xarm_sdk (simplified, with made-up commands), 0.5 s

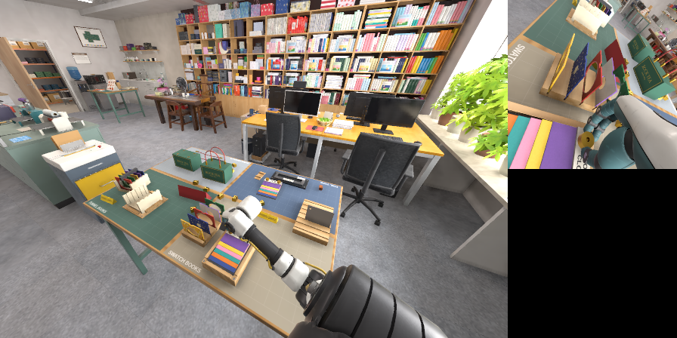R 471 -354 77, 0 0 -100, 100 -2 0, 14, tips 13 30 124, 23 61 125, 6 58 125, -10 41 58, -22 41 52. Base. Head -46 32. Camera 54 -70 712, 59 -60 -54, -72 -70 0
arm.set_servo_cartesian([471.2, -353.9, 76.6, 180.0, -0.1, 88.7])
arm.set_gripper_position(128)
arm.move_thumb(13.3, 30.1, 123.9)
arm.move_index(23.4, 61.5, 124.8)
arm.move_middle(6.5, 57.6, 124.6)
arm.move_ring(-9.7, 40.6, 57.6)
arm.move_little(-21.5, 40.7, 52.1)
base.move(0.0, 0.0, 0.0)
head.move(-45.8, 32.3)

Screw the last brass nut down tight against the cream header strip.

arm.set_servo_cartesian([470.8, -351.7, 77.4, 180.3, 0.0, 25.4])
arm.set_gripper_position(0)
arm.move_thumb(17.3, 40.5, 121.2)
arm.move_index(22.9, 56.4, 123.3)
arm.move_middle(6.3, 52.4, 122.2)
arm.move_ring(-9.8, 40.9, 56.7)
arm.move_little(-21.4, 41.6, 51.5)
base.move(-0.1, 0.1, 0.0)
head.move(-45.6, 32.3)
